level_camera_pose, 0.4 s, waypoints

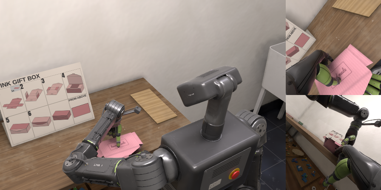R 7 1190 1045, -69 67 26, -63 -74 25, 71, tips 15 -12 123, 15 104 124, 6 44 74, -10 40 66, -22 39 60. L -66 1110 1125, 10 95 -30, 30 -32 -90, 39, tips 15 -10 125, 15 -83 126, 6 -44 71, -10 -41 63, -21 -40 57. Base. Camera 1166, 3 60 80, 100 -5 0
R502797511431567526437426525071t500500500i500500500m500500500r500500500l500500500 L483777531510595470530468410039t500500500i500500500m500500500r500500500l500500500 B500500500

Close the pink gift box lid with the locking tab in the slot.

R505794508431568526437426525050t500514501i500483502m500500501r500500501 L483778531510595469529468410035t500497500i500501500r500500499l500501500
